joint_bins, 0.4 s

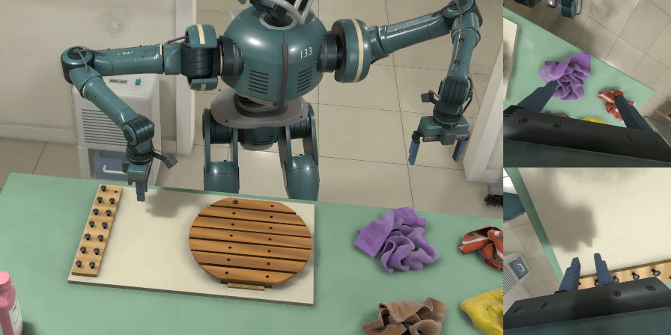R joints 110 95 -116 126 -95 85 -44, 308 -398 854, 0 1 -100, 97 -25 0, 27. L joints -30 129 32 100 122 -80 28, 437 338 1018, 0 0 -100, 0 100 0, 110. Torso joints 323. Base. Camera 1766 -457 2218, -73 18 -66, 18 98 6

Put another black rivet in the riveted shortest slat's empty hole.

132 183 140 117 119 147 65 62 128 128 128 128 128 128 128 255 128 128 128 128
